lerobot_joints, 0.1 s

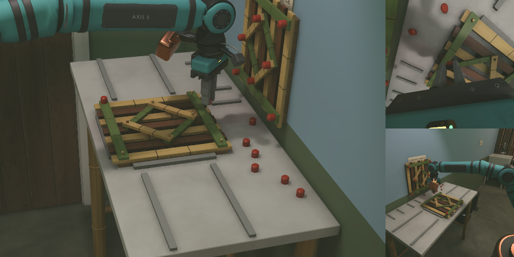R joints 10 30 69 0 81 -125, 934 -148 91, 0 0 -100, -90 -43 0, 17. Camera 56 -1249 853, 52 68 -52, 81 -58 4
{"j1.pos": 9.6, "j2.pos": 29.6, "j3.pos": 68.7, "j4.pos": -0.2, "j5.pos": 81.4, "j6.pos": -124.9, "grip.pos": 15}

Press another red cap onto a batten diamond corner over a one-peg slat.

{"j1.pos": 6.5, "j2.pos": 25.5, "j3.pos": 75.1, "j4.pos": 0.1, "j5.pos": 79.2, "j6.pos": -121.9, "grip.pos": 0}
